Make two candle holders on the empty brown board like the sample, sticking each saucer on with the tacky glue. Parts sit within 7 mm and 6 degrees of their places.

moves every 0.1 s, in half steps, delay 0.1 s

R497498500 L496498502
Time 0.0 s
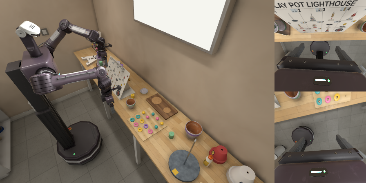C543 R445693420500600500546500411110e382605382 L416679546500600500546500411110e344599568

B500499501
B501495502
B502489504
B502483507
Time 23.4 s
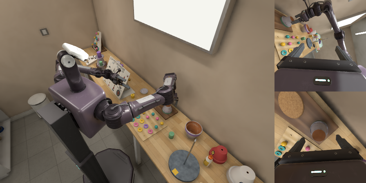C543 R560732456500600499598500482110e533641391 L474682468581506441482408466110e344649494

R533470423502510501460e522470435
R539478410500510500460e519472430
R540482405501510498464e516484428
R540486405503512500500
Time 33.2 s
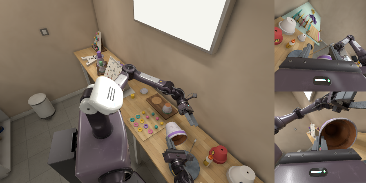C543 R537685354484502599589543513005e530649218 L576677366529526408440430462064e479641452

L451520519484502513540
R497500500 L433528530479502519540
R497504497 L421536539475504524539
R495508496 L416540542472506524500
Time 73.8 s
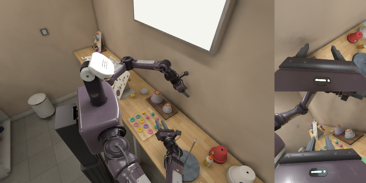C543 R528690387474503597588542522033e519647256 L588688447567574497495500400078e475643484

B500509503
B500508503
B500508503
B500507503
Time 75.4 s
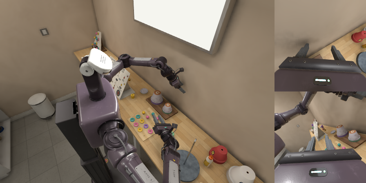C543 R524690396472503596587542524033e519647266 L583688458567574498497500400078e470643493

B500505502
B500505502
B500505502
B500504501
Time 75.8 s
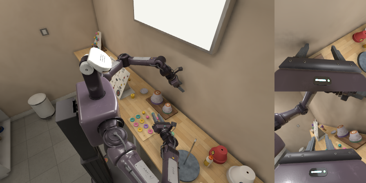C543 R523690399472503596587542524033e519647268 L582688461567574498498500400078e468643495

B500504501
B500504501
hold
B500502501
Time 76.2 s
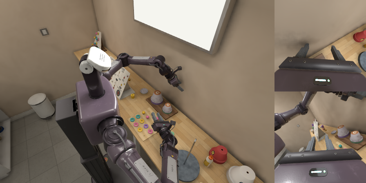C543 R523690401471503596587542525033e518647270 L581688463567574499498500400078e467643497

hold
hold
hold
L497498500500500500500
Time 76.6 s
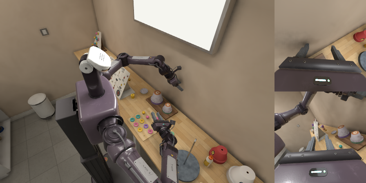C543 R522690402471503596587542525033e518647271 L581688464567574498498500400078e467643497

hold
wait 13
L486502501499496502532
L473508504497490503500
L451518506494484508500
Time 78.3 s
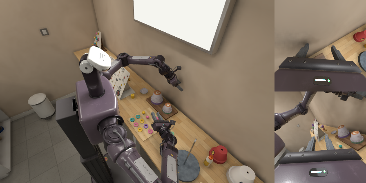C543 R522690402471503596587542525033e518647271 L580689464566575499499499400078e466643497

L429524511491476511500
L413532514487468513500
L405536517486464514500
L409538528487464515500
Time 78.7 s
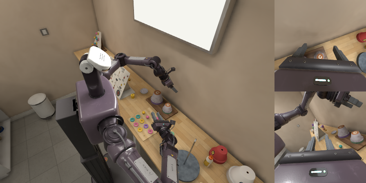C543 R522690402471503596587542525033e518647271 L566694466561579505518493402099e460645501

L414540541486464517500e462500515
L427540556486462517500
L435542568486462517500
L440542575486464517500
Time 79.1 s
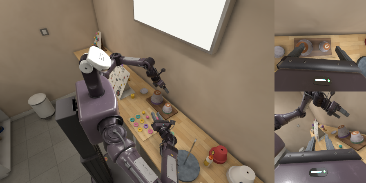C543 R522690402471503596587542525033e518647271 L547703475548587512546487412110e451646504

L442540579487464515500
L442540579487464515500
L440540578487464515500
L442540576487464515500
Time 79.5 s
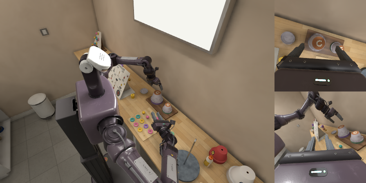C543 R522690402471503596587542525033e518647271 L535712492534593514570485430110e442648506

L442542576487464515500
L444546573486464517500e492502501
L448550569487462515500e500502500
L452556564487462515500
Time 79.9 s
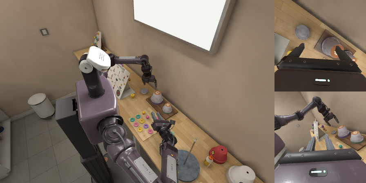C543 R522690402471503596587542525033e518647271 L522722509518598511588489454110e437649507

L456564559487464515500
L459570552488468514500
L465570542491472511500
L476564529494480508500
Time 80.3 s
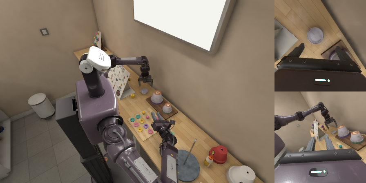C543 R522690402471503596587542525033e518647271 L512737523504600504598496481110e439652506

L483556517496488505500
L492538506
L497522500
hold
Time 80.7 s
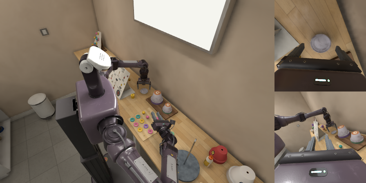C543 R522690402471503596587542525033e518647271 L509749528500600500600500492110e443656505

L497500497500500500500
hold
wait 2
L500498497
hold
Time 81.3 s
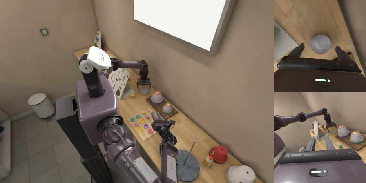C543 R522690402471503596587542525033e518647271 L508751528500600500600500492110e443657505

L501496496
hold
hold
hold
L498502499
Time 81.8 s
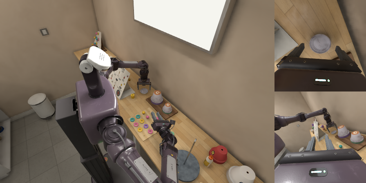C543 R522690402471503596587542525033e518647271 L509750528500600500600500492110e443657505

L498508499
L497518497
L498524499
L498524499
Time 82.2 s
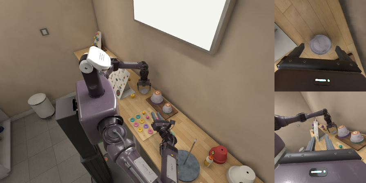C543 R522690402471503596587542525033e518647271 L509754528500600500600500492110e444658504

L497522497500498500460
L500514497500498500460
L498506499500500500460
hold
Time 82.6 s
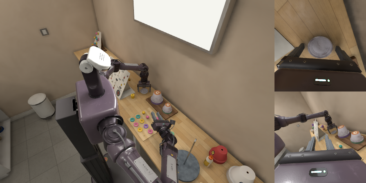C543 R522690402471503596587542525033e518647271 L509758528500600500600500493110e445660504

L497500497501500498460
L500498497501500498460
L498498499500500500490
L498498499500500500490
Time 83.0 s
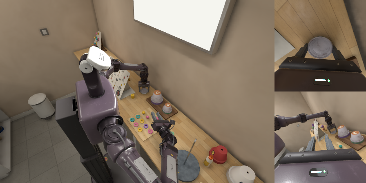C543 R522690402471503596587542525033e518647271 L509758528500600500600500492082e445660504

L498498499500500500490
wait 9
L497498497
hold
hold
hold
L498490499
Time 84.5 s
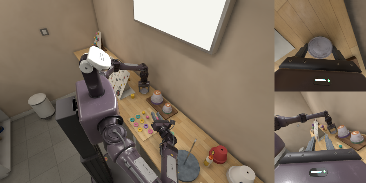C543 R522690402471503596587542525033e518647271 L509758528500600500600500492082e445660504

L498480499
L500462497500502500500
L502444491500508500500e498474506
L511428481500518500500
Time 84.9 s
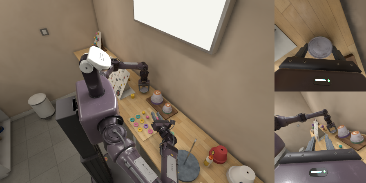C543 R522690402471503596587542525033e518647271 L509753528500600500600500491082e444659504

L517418473500528500500
L525410464500538500500e513466503
L529408456500546500500e522454502
L534416450500548500500e530448499
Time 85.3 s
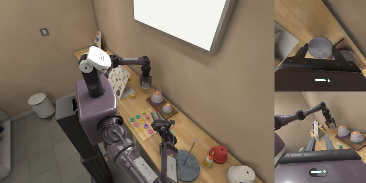C543 R522690402471503596587542525033e518647271 L514734521500600500594500467082e443651506

Re503502503 L537426443500548500500e536444494
Re503502503 L544444435500548500500e547446487
L550462427502548501500e558452480
L556480420500548500500e567452473
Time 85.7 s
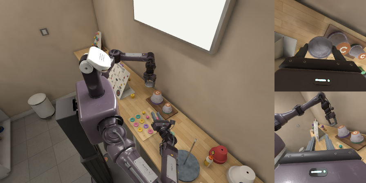C543 R522690402471503596587542525033e518647271 L523720508500600500576500435082e449639505

L559490414500548500500e571452465
L560492412500548500500e571456458
L560490412500548500500e572470454
L559494414500548500500e573486449
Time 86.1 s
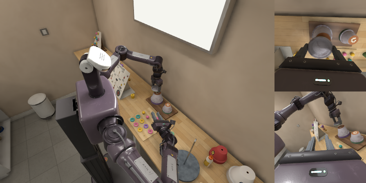C543 R522690402471503596587542525033e518647271 L537718489500600500546501411082e464628498

L557498415498548499500e570494447
L556510417498548499500
L555520421498548499500
L549528429500544500500
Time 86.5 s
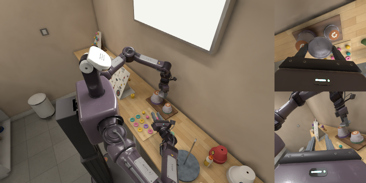C543 R522690402471503596587542525033e518647271 L550719471500600500510500401082e479626486

L539528441501536498500
L525524458500526497500
L514514477498516499500
L504506493
